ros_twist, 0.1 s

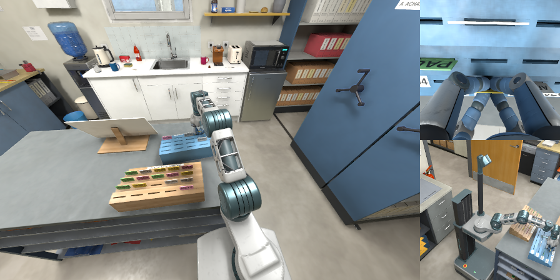R 745 163 76, 10 2 -99, 58 81 8, 6, tips 0 -12 156, 11 0 157, 0 13 157, -12 0 157. Base. Camera 22 156 704, 71 -6 -70, -9 -100 0

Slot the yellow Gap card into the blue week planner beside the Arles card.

twist: {linear: {x: 0.000, y: -0.009, z: 0.052}, angular: {x: 0.00, y: 0.00, z: 0.00}}
gripper: {position: 0.014}
thumb: {thumb_x: 0.000, thumb_y: -0.025, thumb_z: 0.001}
index: {index_x: 0.026, index_y: 0.000, index_z: 0.002}
middle: {middle_x: 0.000, middle_y: 0.028, middle_z: 0.002}
ring: {ring_x: -0.026, ring_y: 0.000, ring_z: 0.001}
cmd_vel: {linear: {x: 0.000, y: 0.000}, angular: {z: 0.00}}
